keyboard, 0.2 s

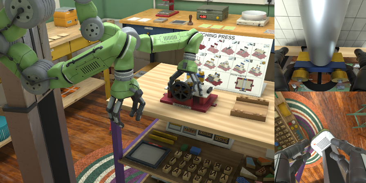R -56 518 872, 0 100 0, -81 0 -59, 48, tips 18 -32 146, 18 32 147, -18 32 146, -18 -32 147. L 192 629 1294, -22 91 -36, 85 0 -52, 126, tips 19 84 141, 18 -80 142, -18 -54 146, -18 53 146. Base. Camera 715, -2 43 90, 100 4 0

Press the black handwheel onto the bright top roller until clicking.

L> a1 s1 x1
